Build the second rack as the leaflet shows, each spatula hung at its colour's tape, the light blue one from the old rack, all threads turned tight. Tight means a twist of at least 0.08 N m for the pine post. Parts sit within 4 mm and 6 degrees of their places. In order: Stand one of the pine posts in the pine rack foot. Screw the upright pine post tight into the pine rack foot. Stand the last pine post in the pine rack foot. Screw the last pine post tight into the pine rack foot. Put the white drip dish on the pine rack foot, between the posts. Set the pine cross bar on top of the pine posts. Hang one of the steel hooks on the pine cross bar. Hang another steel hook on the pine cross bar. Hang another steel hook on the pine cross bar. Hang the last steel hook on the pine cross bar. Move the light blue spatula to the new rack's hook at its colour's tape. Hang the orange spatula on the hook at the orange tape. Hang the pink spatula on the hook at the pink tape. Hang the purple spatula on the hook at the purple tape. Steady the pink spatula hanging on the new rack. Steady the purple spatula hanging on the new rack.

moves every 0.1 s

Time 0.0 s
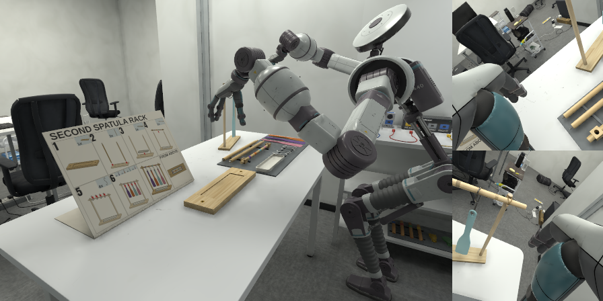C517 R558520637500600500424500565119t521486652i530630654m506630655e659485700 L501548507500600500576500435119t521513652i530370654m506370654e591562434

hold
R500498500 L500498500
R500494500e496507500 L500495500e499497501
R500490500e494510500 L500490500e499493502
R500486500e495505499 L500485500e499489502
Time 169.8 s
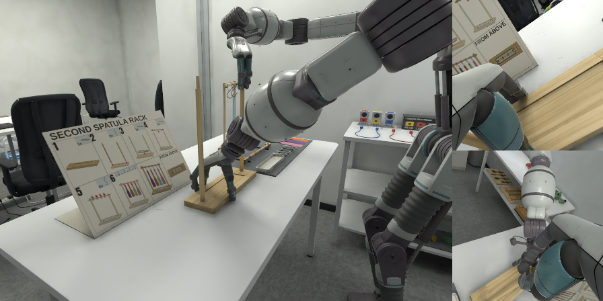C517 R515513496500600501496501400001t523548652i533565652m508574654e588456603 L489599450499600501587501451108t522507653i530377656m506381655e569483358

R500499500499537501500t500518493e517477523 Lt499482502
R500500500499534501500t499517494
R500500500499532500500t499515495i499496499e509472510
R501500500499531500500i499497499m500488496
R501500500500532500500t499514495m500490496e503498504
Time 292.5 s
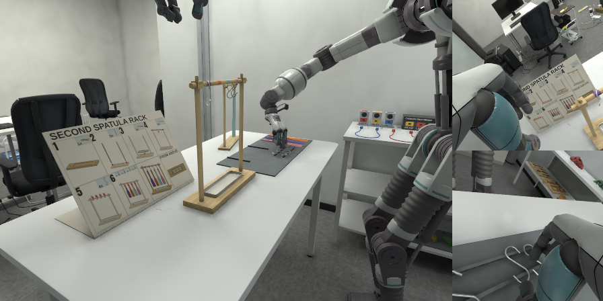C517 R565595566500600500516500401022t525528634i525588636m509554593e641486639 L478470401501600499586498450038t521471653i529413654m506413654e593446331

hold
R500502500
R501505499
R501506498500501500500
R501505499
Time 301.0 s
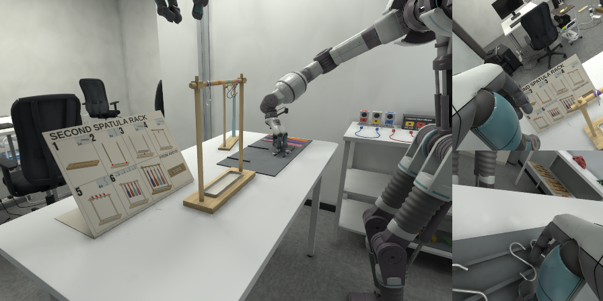C517 R566600566501600500517500401022t524529633i525587635m509554593e641491638 L478471401501600499586498450038t521471653i529413654m506413654e593446331

R500506500
R500506500
R500500500
hold
hold
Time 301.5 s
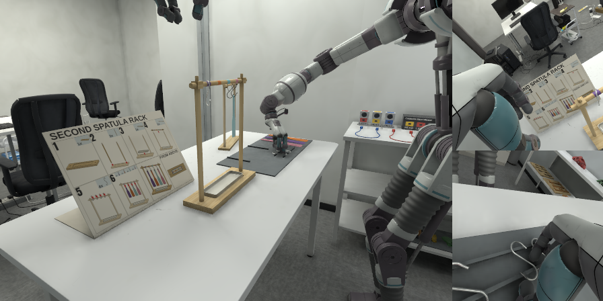C517 R566601566501600500517500401022t524529633i525587635m509554593e641491637 L478471402501600499586498450038t521471653i529413654m506413654e593446331

R500500500
hold
hold
R500498500i499501501
R500496500
R500496500
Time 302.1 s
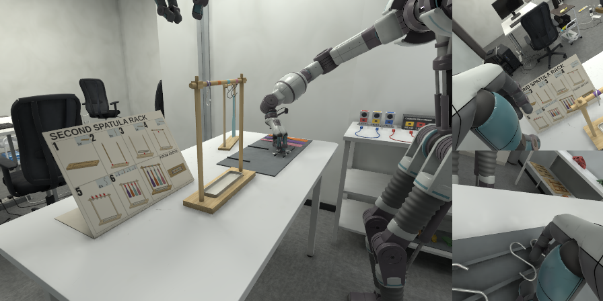C517 R566600566501600500517500401022t524529633i525588636m509554593e641491638 L478471401501600499586498450038t521471653i529413654m506413654e593446331

hold
Ri500499499
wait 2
R500501500
R500502500
hold
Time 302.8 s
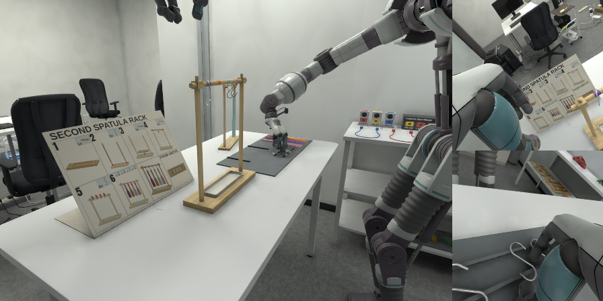C517 R566600566501600500517500401022t524529633i525587635m509554593e642491638 L478471401501600499586498450038t521471653i529413654m506413654e593446331

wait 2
Rt500503500i500497500
Rt500505500i501495500
hold
Ri501495500
Ri500496500
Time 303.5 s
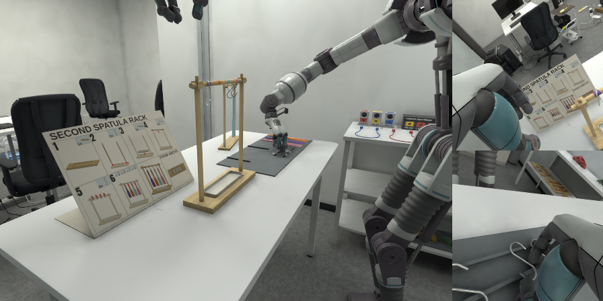C517 R566600566501600500517500401013t524534633i526581635m509554593e642491638 L478471401501600499586498450038t521471653i529413654m506413654e593446331

Rt500502500i500496500
Rt500503500i500496500
Rt500503500i501496500
Rt500499500i500499500
Rt500502499i500498499m500500498
R500501500t500503498i500498498m500499496
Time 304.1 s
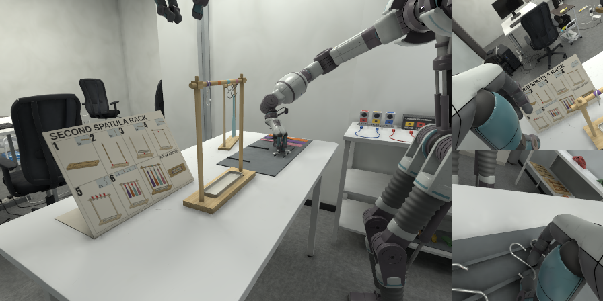C517 R566600566501600500517500401011t524534634i526578635m509554593e642491638 L478471401501600499586498450038t521471653i529413654m506413654e593446331

Rt500504498i501496498
Ri501496499m500500496
Rm500500496
Rm500500496
Rm500500496
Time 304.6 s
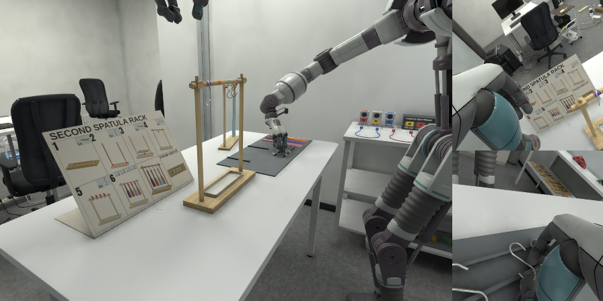C517 R566600566501600500517500401010t524535633i527578635m509553586e642491637 L478471401501600499586498450038t521471653i529413654m506413654e593446331

hold
R500498500m500501497
R500495500
R500492500
R500491500
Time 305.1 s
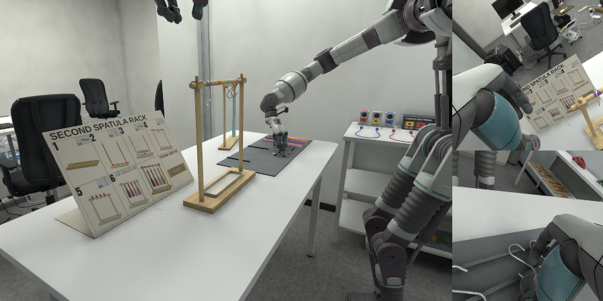C517 R566598566501600500517500401010t524535633i527578636m509554582e642490638 L478471402501600499586498450038t521471653i529413654m506413654e593446331

R500485500
R500476500
R498468494500499502500e503483507
R498464482500497505500e500482506
R497464470500495507500e497486503
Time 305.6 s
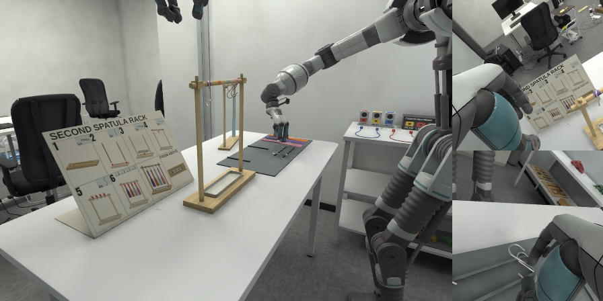C517 R566585563497600501519501402010t524535633i527578636m509554582e643484641 L478470402501600499586498450038t521471653i529413654m506413654e593446331

R495468462499494509500e493491500
R493470459499492510500
R494470459498491511500
R493469459497490511500
R493470460497490510500e483494494
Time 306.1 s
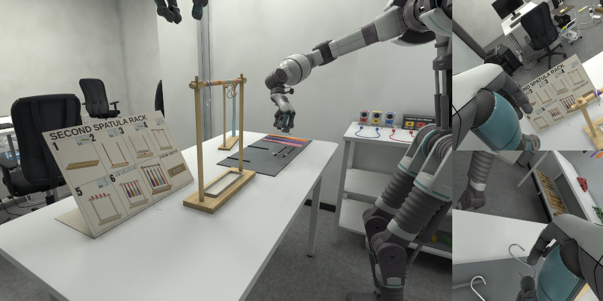C517 R562567541478598497533504406010t524535633i527578636m509554582e638480640 L478471401501600499586498450038t521471653i529413654m506413654e593446331

R492469460497490510500
R490468461497489510500
R490469462497488510500
R488469462496487510500e477496488
R487469463496487510500e476495486
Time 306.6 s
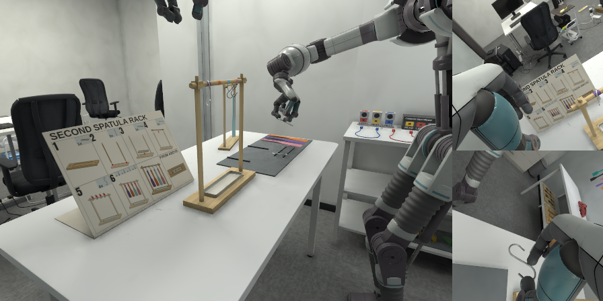C517 R556550519462591485552507415010t524535633i527578636m509554582e626478634 L478471401501600499586498450038t521471653i529413654m506413654e593447331

R486469463496486509500e475497485
R485470463495486509500e475499483
R483471464495486509500e474500482
R481470464495486509500e473499480
R479471465495486508500e473499477
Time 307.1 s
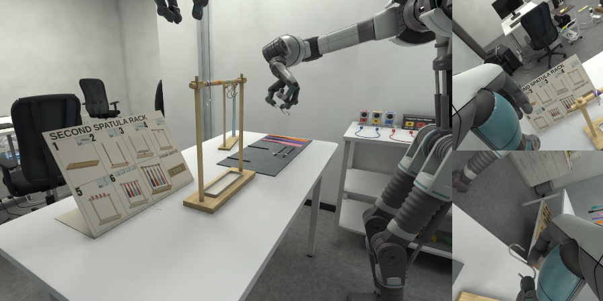C517 R547533499454582467571511430010t524535633i527578636m509554582e612476625 L478471401502600499586498450038t521471653i529413654m506413654e593447331

R477471465495487508500e473499475
R476471466495487508500e473500474
R476473466494486508500e473502472
R474473466494486508500e473501470
R472473467495486508500e473500467
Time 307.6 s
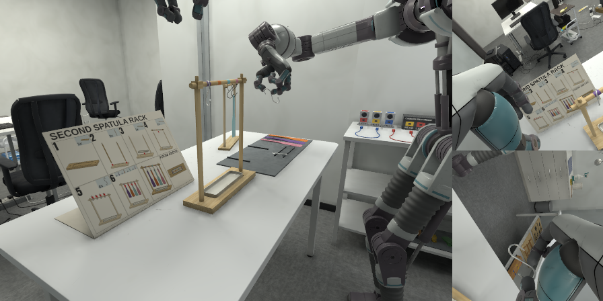C517 R533517479454571447585517449010t524535633i527578636m509554582e597476609 L478470401501600499586498450038t521471653i529413654m506413654e593446331

R472475467495487507500e473500465
R470475467494487507500e474499464
R469475468494487507500e475498461
R468475468494487507500e475497458
R467476468494488507500e476495456
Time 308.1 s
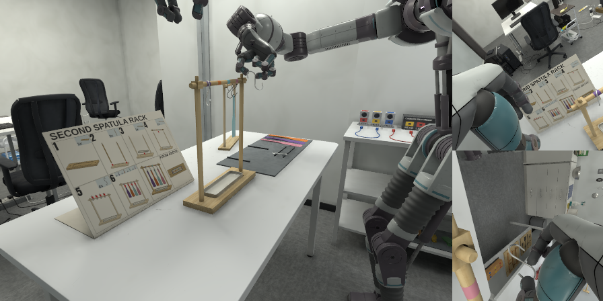C517 R518503461463559429593523471010t524535633i527578636m509554582e583475588 L478470401501600499586498450038t521471653i529413654m506413654e593446331

R467484474495489506500e479496458
R467493484496491505500e484497463
R471503494497495504500e490500474
R478510503
R486511507t501503500i500495498m500501499
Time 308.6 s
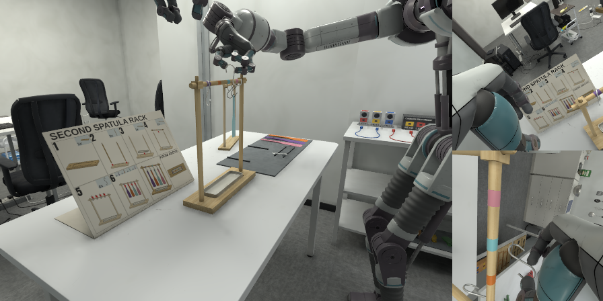C517 R502500453470552420594529483010t524535633i527578636m509554582e575475571 L478471401502600499586498450038t521471653i529413654m506413654e593446331

hold
hold
hold
hold
R495503503
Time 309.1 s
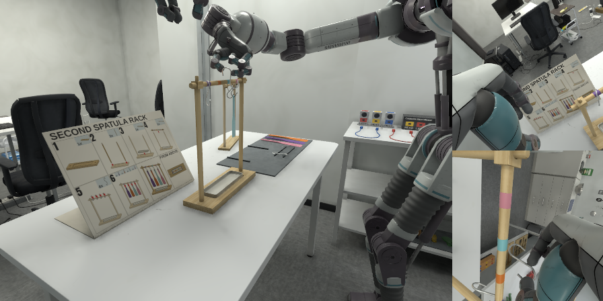C517 R501501454469551420594529482011t525535634i526577635m509555581e575475571 L478471401501600499586498450038t521471653i529413654m506413654e593446331

R490504506
R489505506
R490504505500501500500
R492506504
R495507502
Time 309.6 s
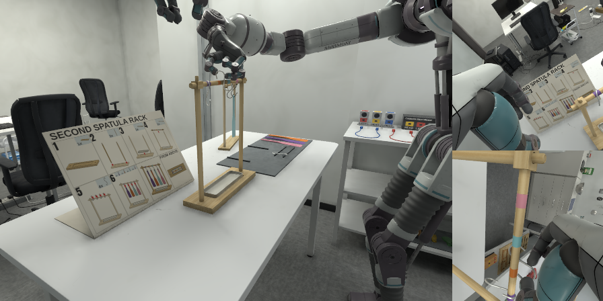C517 R495504457468552420594529481011t525535634i526577635m509555581e575476569 L478471402501600499586498450038t521471653i529413654m506413654e593446331

R497508501
R498507501
R498507502e500499500
R498508502
R498508501
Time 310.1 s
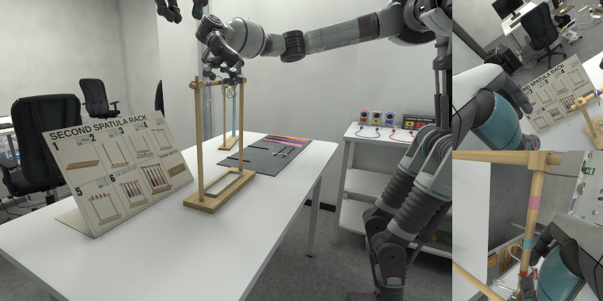C517 R494508457468551420594529481011t525535634i526577635m509555581e575477568 L478470401501600499586498450038t521471653i529413654m506413654e593446331

R499509501
hold
hold
hold
hold
Rt500503499i500498499
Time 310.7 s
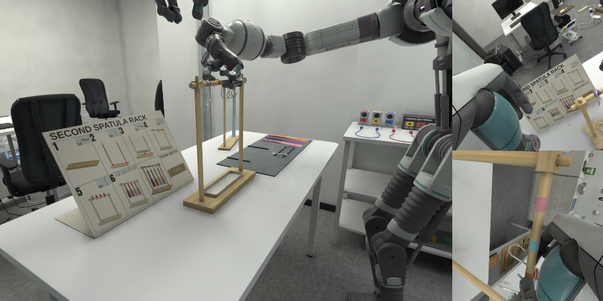C517 R494510458468552420594529481011t525535634i526577635m509555581e575478568 L478471401501600499586498450038t521471653i529413654m506413654e593446331

Rt500501500i500499500
Rt500499500i500501500
hold
Rt500499500i500501500
Rt500497500i499505500m500499504
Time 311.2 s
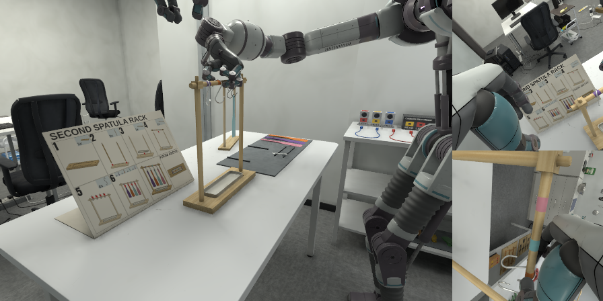C517 R494510458468552420594529481012t525534634i526578635m509555581e575478568 L478471401501600499586498450038t521471653i529413654m506413654e593446331

Rt500494499i499508499m500500507
Rt499494500i499509499m500500508
Rt499497499i499505500m500500507
Rt500500499m500499505
hold
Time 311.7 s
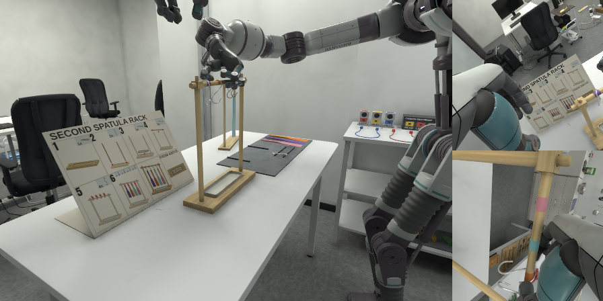C517 R494510458468552420594529481022t524528633i525587635m509554591e575478568 L478471401501600499586498450038t521471653i529413654m506413654e593446331

hold
hold
R501498503
R502496506
R503495508
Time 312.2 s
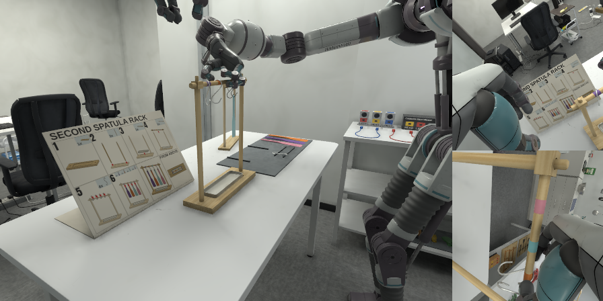C517 R494509459468552421594529481022t525529633i525587635m509554592e575478569 L478471401501600499586498450038t521471653i529413654m506413654e593446331

R504495508
R504495507
R502495507
R501497504
hold
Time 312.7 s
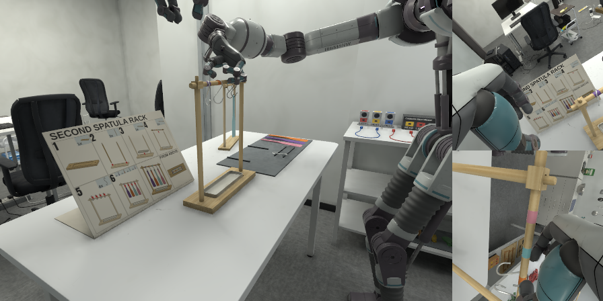C517 R496507463468552421594529481022t525529633i525587635m509554592e577478573 L478471402501600499586498450038t521471653i529413654m506413654e593446331

hold
R500500500
hold
hold
hold
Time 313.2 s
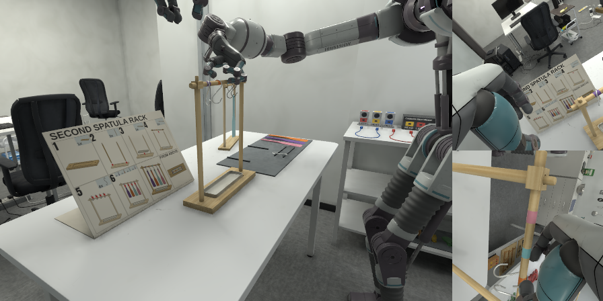C517 R496507463468552420594529481022t525529633i525587635m509554592e577478573 L478471401501600499586498450038t521471653i529413654m506413654e593446331

hold
hold
hold
hold
hold
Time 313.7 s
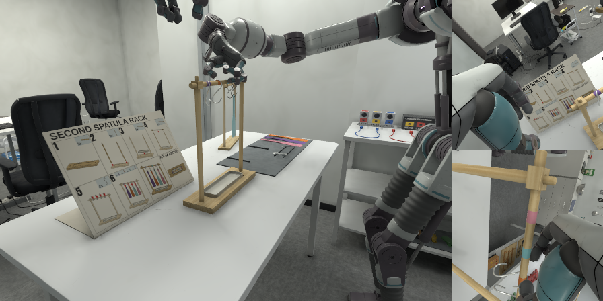C517 R496507463468552420594529481022t525529633i525587635m509554592e577478573 L478471401501600499586498450038t521471653i529413654m506413654e593446331

hold
hold
hold
hold
hold
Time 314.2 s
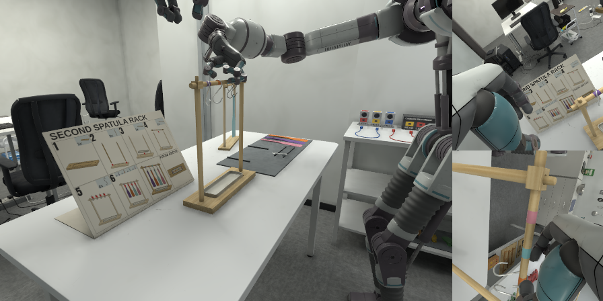C517 R496507463468552420594529481022t525529633i525587635m509554592e577478573 L478471401501600499586498450038t521471653i529413654m506413654e593446331

hold
hold
hold
hold
hold
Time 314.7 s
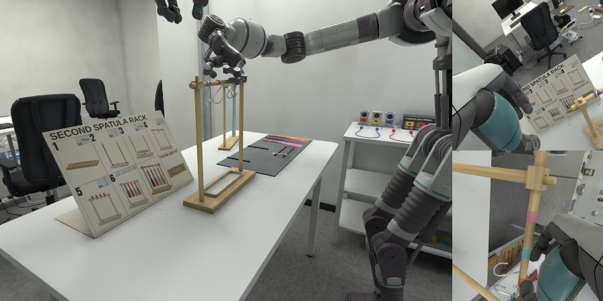C517 R496507463468552420594529481022t525529633i525587635m509554592e577478573 L478471401501600499586498450038t521471653i529413654m506413654e593446331

R504491510e502493511
R509481522
R515474533500501499500
R521475538499501497500e515495537
R525479540498503494500e520498542
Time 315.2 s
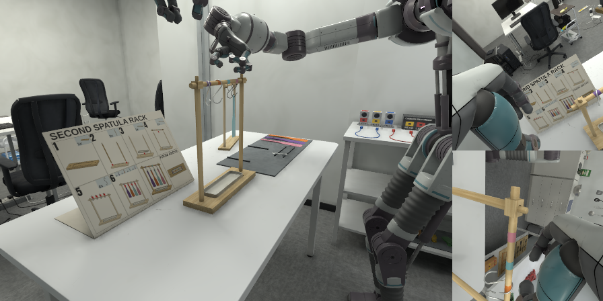C517 R502497475468552421594527480022t525529633i525587635m509554592e581474586 L478471401501600499586498450038t521471653i529413654m506413654e593446331

R528484541498505492500e525502543
R529491542498507489500e528505543
R529497542499509488500e530504542
R528507542501510487500e531505539
R526512541502510486500e531504535
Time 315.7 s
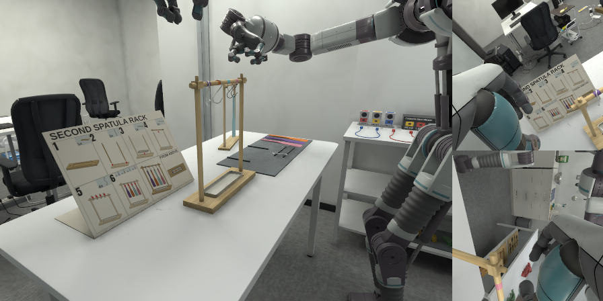C517 R517494497466557425593510465022t525529633i525587635m509554592e597476609 L478471401501600499586498450038t521471653i529413654m506413654e593446331

R523519538503511485500e529504531
R521525534504511486500e528505527
R518529531506511487500e526505523
R517530529506511487500e524503520
R516534527506511487500e523503518
